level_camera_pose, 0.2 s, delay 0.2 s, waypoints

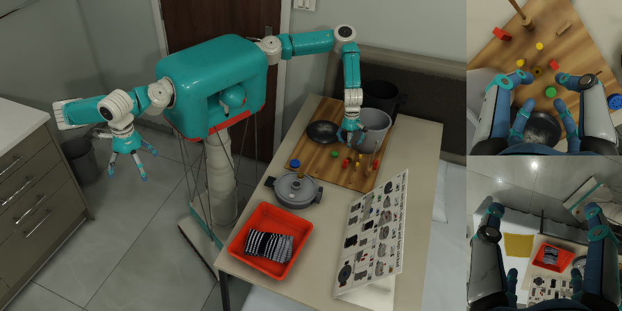R -326 789 789, 0 100 0, 81 0 59, 126, tips 0 -73 123, 72 0 123, 0 72 123, -72 0 123. L 466 1099 1202, 9 99 -15, -36 -10 -93, 44, tips 0 29 123, 28 0 123, 0 -28 123, -29 0 123. Base. Camera 1239, -2 70 72, 100 3 0
R418697447500600500581500559126t500500500i500500500m500500500r500500500 L617775550509599485464490407044t500500500i500500500m500500500r500500500 B500500500

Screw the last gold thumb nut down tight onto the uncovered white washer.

L621790553511598482527480406044t500499500m500499500
